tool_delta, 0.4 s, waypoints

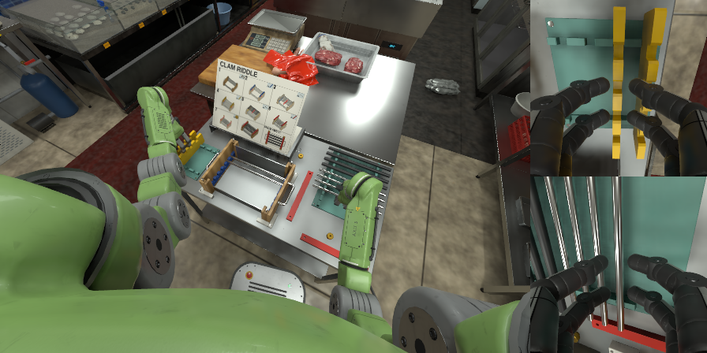R 320 723 327, 16 93 33, -42 37 -83, 18, tips 18 -17 147, 18 17 146, -18 17 146, -18 -17 147. L -378 690 555, 0 100 1, -89 0 45, 17, tips 18 17 146, 18 -17 147, -18 -17 147, -18 17 146. Base. Head 13 60. Camera 789, 0 87 50, 100 0 0

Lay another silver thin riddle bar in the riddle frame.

R522500507501500500501t500501500i500500500m500500500r500500500 L500500500500500500501t500500500i500500500m500500500r500500500 B500500500 E499499
